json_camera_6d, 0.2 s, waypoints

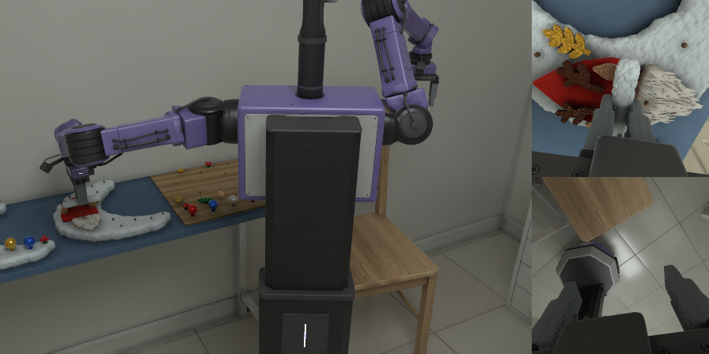R 460 -235 1780, -1 89 45, 100 2 -2, 94. L -556 66 1730, -1 89 45, 47 40 -79, 18. Base. Camera 927, 1 -89 -45
{"right": {"position": [0.460, -0.235, 1.780], "rotation": [0.021, -0.448, 0.894, 1.000, 0.016, -0.016], "gripper": 0.094}, "left": {"position": [-0.556, 0.066, 1.730], "rotation": [0.883, -0.206, 0.421, 0.469, 0.403, -0.786], "gripper": 0.018}, "base": [0.000, 0.000, 0.000]}

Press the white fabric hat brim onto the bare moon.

{"right": {"position": [0.461, -0.235, 1.781], "rotation": [0.021, -0.448, 0.894, 1.000, 0.016, -0.016], "gripper": 0.094}, "left": {"position": [-0.563, 0.074, 1.723], "rotation": [0.891, -0.194, 0.410, 0.453, 0.405, -0.794], "gripper": 0.000}, "base": [0.000, 0.000, 0.000]}
